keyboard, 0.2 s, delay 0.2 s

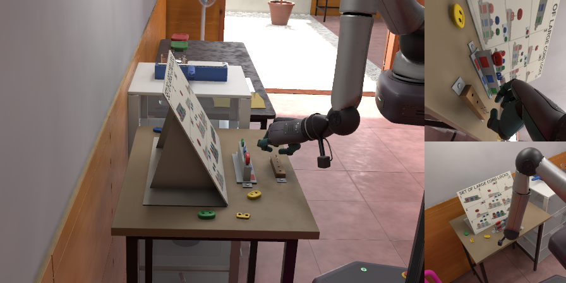R 190 549 1340, -10 72 68, -99 -15 2, 6, tips 18 32 106, 18 62 108, 7 43 74, -10 40 66, -22 40 60. Base. Camera 1373, 2 37 93, 100 -4 0

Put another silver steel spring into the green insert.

> f1
